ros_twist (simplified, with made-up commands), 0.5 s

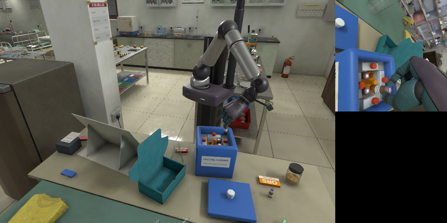R 369 373 260, -5 -40 -91, 100 -9 -1, 5, tips 15 32 124, 16 58 125, 6 45 62, -11 43 56, -22 42 51. Base. Camera 1186 744 793, -64 -60 -47, -68 73 -1

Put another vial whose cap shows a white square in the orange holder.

twist: {linear: {x: 0.038, y: -0.077, z: -0.024}, angular: {x: 0.01, y: 0.01, z: -0.06}}
gripper: {position: 0.000}
thumb: {thumb_x: 0.000, thumb_y: 0.000, thumb_z: 0.000}
index: {index_x: 0.000, index_y: 0.000, index_z: 0.000}
middle: {middle_x: 0.000, middle_y: 0.000, middle_z: 0.000}
ring: {ring_x: 0.000, ring_y: 0.000, ring_z: 0.000}
little: {little_x: 0.000, little_y: 0.000, little_z: 0.000}
cmd_vel: {linear: {x: 0.000, y: 0.000}, angular: {z: 0.000}}
